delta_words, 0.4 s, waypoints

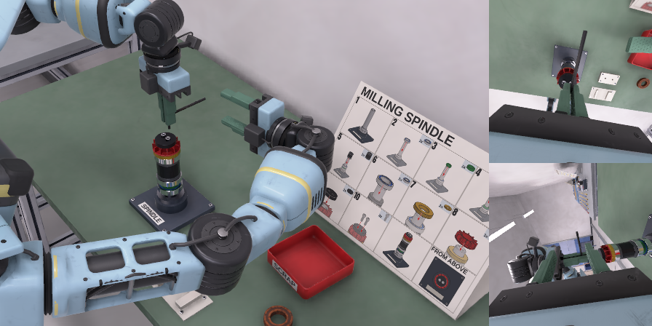R -26 732 1046, -76 1 65, 1 100 1, 55. L -147 757 1051, 1 100 0, 61 -1 -79, 4. Base. Camera 1006, 0 64 77, 100 -1 0

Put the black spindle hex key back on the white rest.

R right 0 L right 10 up 19 away 18 ccw 12 close 4 B500500500
